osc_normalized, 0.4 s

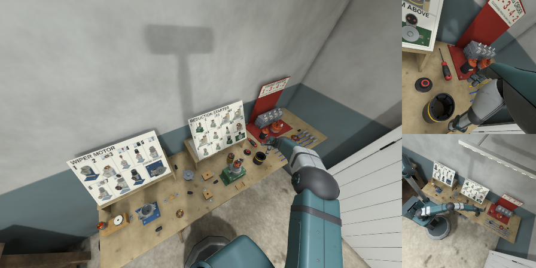R 625 485 189, -1 0 -100, 78 63 -1, 87, tips 15 -4 124, 24 98 125, 6 98 125. Base. Head 62 50. Camera -24 241 961, 30 57 -76, 88 -47 0

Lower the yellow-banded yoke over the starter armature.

[0.005, 0.033, -0.295, 0.000, -0.007, 0.008, -0.83, 0.000, 0.000, 0.000, 0.000, 0.000, 0.000, 0.000, 0.000, 0.000, 0.000, 0.000, 0.000, 0.000, 0.000]
